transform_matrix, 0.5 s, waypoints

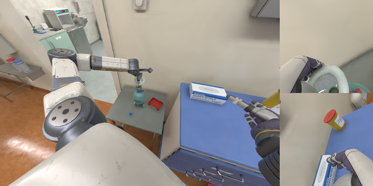R 498 -47 1276, 64 75 -19, 68 -66 -33, 96, tips 15 -12 123, 21 106 124, 4 106 125, -13 107 122, -28 104 102. L 498 479 1040, -1 -1 -100, -81 -59 2, 96, tips 14 14 122, 22 -104 124, 4 -96 126, -13 -95 122, -28 -97 106. Base. Head 46 48. Camera 103 57 1534, 47 49 -74, 72 -69 0
right matrix: 0.368 0.677 0.638 0.498 -0.083 -0.659 0.747 -0.047 0.926 -0.328 -0.186 1.276; gripper: 0.096; thumb: 0.015 -0.012 0.123; index: 0.021 0.106 0.124; middle: 0.004 0.106 0.125; ring: -0.013 0.107 0.122; little: -0.028 0.104 0.102
left matrix: 0.589 -0.808 -0.011 0.498 -0.808 -0.589 -0.014 0.479 0.004 0.017 -1.000 1.040; gripper: 0.096; thumb: 0.014 0.014 0.122; index: 0.022 -0.104 0.124; middle: 0.004 -0.096 0.126; ring: -0.013 -0.095 0.122; little: -0.028 -0.097 0.106
base: 0.000 0.000 0.000
head: 0.810 0.832

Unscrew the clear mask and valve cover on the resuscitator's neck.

right matrix: 0.369 0.676 0.637 0.499 -0.083 -0.659 0.747 -0.047 0.926 -0.328 -0.188 1.275
left matrix: 0.990 0.143 0.001 0.499 0.143 -0.990 -0.004 0.481 0.001 0.004 -1.000 1.038; gripper: 0.084; thumb: 0.014 0.002 0.124; index: 0.019 -0.081 0.128; middle: 0.004 -0.092 0.125; ring: -0.012 -0.093 0.122
head: 0.807 0.830
